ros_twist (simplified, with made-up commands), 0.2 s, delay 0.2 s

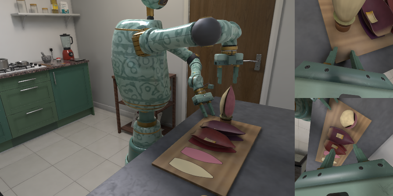R 408 -217 260, 2 -11 -99, 99 14 0, 57. L 365 -71 27, 34 -55 -76, -85 -53 0, 40. Base. Camera 177 -1156 512, -14 93 -34, 99 13 -4

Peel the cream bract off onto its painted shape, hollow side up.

right_twist: {linear: {x: 0.009, y: 0.065, z: 0.000}, angular: {x: 0.17, y: 0.07, z: 0.69}}
right_gripper: {position: 0.057}
left_twist: {linear: {x: 0.000, y: 0.000, z: 0.000}, angular: {x: 0.00, y: 0.00, z: 0.00}}
left_gripper: {position: 0.040}
cmd_vel: {linear: {x: 0.000, y: 0.000}, angular: {z: 0.00}}
